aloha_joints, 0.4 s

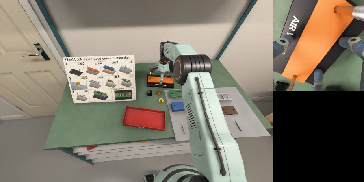R joints 3 64 49 0 63 6, 677 -36 33, 0 0 -100, 99 -16 0, 89, tips 0 -58 147, 43 24 147, -43 24 147. Torso joints 315. Base. Head -5 52. Camera 44 203 700, 61 -5 -79, -9 -100 0
[0.051, 1.108, 0.852, 0.003, 1.097, 0.107, 0.63, 0.000, -0.058, 0.147, 0.043, 0.024, 0.147, -0.043, 0.024, 0.147, 0.315, 0.000, 0.000, 0.000, -0.089, 0.908]

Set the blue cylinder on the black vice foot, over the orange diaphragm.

[0.052, 1.082, 0.862, 0.003, 1.114, 0.107, 0.68, 0.000, -0.057, 0.147, 0.049, 0.028, 0.147, -0.049, 0.028, 0.147, 0.315, 0.000, 0.000, 0.000, -0.088, 0.908]
